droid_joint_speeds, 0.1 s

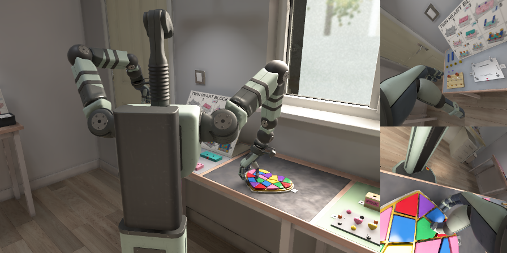R joints 141 36 -18 123 -2 -26 -135, 309 -326 30, 2 -21 -98, -19 96 -21, 35, tips 12 15 104, 20 62 105, 5 63 105, -8 36 48. L joints 155 31 39 108 50 -13 -20, 524 203 307, 0 0 -100, -100 0 0, 81, tips 13 10 103, 18 -89 104, 3 -89 105, -11 -90 102. Torso joints 691. Base. Camera -914 -262 661, 94 16 -31, 16 -99 -2

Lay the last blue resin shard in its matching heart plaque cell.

[0.21, -0.07, -0.07, 0.09, 0.02, -0.09, 0.04, 0.56, 0.000, 0.000, 0.000, 0.000, 0.000, 0.000, 0.000, 0.000, 0.000, 0.000, -0.006, 0.016, 0.00, 0.01, 0.00, 0.01, 0.00, 0.00, 0.00, 0.00, 0.000, 0.000, 0.000, 0.000, 0.000, 0.000, 0.000, 0.000, 0.000, 0.000, 0.000, 0.000, 0.000, 0.000, 0.000, 0.00]
